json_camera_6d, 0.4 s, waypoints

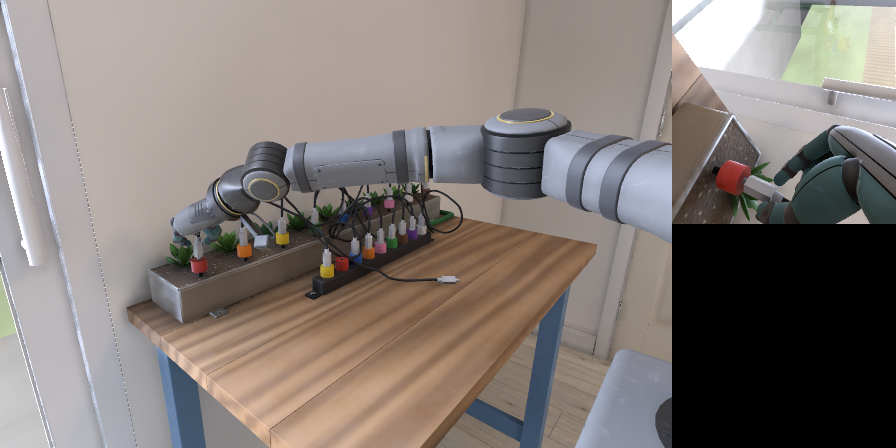R -230 29 669, -22 41 89, -96 9 -28, 9, tips 13 24 104, 13 56 106, 6 35 60. Base. Camera 354, -1 -95 -30
{"arm": {"position": [-0.230, 0.029, 0.669], "rotation": [0.194, 0.908, -0.372, -0.957, 0.091, -0.277], "gripper": 0.009, "thumb": [0.013, 0.024, 0.104], "index": [0.013, 0.056, 0.106], "middle": [0.006, 0.035, 0.060]}, "base": [0.000, 0.000, 0.000]}

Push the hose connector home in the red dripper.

{"arm": {"position": [-0.232, 0.022, 0.667], "rotation": [0.165, 0.910, -0.379, -0.956, 0.054, -0.287], "gripper": 0.010, "thumb": [0.012, 0.023, 0.104], "index": [0.013, 0.057, 0.106], "middle": [0.006, 0.036, 0.061]}, "base": [0.000, 0.000, 0.000]}
